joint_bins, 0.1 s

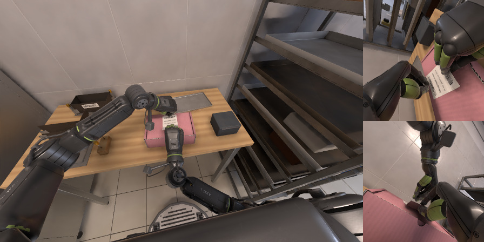R joints 3 9 -53 114 -82 -60 75, 454 -28 103, 88 -9 -47, 47 -6 88, 0, tips 15 41 124, 17 52 125, 7 45 63, -10 43 56, -22 41 51. L joints 64 21 -64 96 58 -64 -28, 532 -30 120, 44 4 -90, -8 100 0, 0, tips 15 -41 124, 21 -51 126, 4 -50 125, -13 -51 122, -27 -53 109. Torso joints 449. Base. Head -11 49. Camera 99 -15 555, 65 -12 -75, -19 -98 0

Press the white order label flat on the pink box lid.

128 128 128 128 128 128 128 0 128 128 128 128 128 128 128 128 128 128 128 128 128 128 128 126 127 127 126 126 130 127 1 128 128 128 128 128 128 128 128 128 128 128 128 128 128 128 128 128 128 128 128 128
